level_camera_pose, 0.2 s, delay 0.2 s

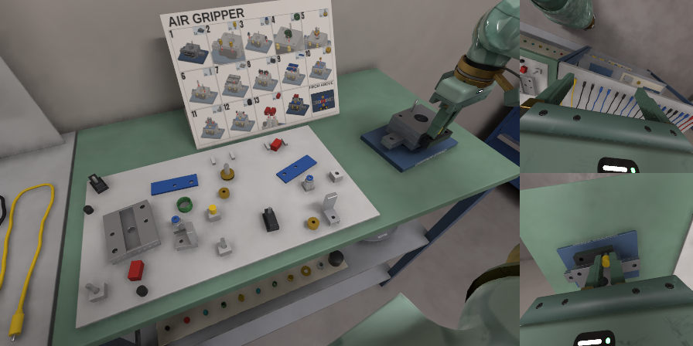R 390 359 444, -1 100 1, -88 -1 -47, 13. L -446 187 -118, 0 100 0, -88 0 -48, 110. Base. Head -29 49. Camera 1312, 0 75 66, 100 0 0
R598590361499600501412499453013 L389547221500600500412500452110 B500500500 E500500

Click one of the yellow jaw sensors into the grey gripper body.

R598591361499600501412499453000 L389547220
